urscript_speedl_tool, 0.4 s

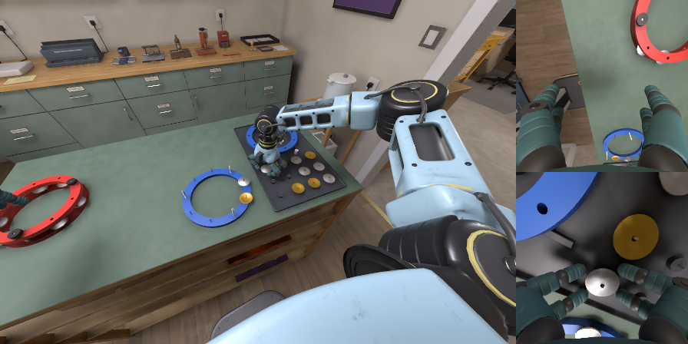R 32 498 435, 0 100 0, 78 0 -62, 35, tips 19 -26 110, 19 26 110, -19 26 110, -19 -26 110. L -477 297 114, 0 100 0, -24 0 97, 112, tips 19 66 131, 19 -66 131, -19 -66 131, -19 66 131. Base. Head -26 49. Camera 496, 0 76 65, 100 0 0

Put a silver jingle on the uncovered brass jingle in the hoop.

speedl(in_tool([0.000, 0.000, 0.000, 0.00, 0.00, 0.00]), a=5) # right
rq_move(195) # right
set_thumb([0.000, 0.015, -0.003]) # right
set_index([0.000, -0.015, -0.002]) # right
set_middle([0.000, -0.015, -0.002]) # right
set_ring([0.000, 0.016, -0.002]) # right
speedl(in_tool([0.000, 0.000, 0.000, 0.00, 0.00, 0.00]), a=5) # left
rq_move(0) # left
set_thumb([0.000, 0.000, 0.000]) # left
set_index([0.000, 0.000, 0.000]) # left
set_middle([0.000, 0.000, 0.000]) # left
set_ring([0.000, 0.000, 0.000]) # left
set_base([0.000, 0.000, 0.000])
set_head([0.00, 0.00])
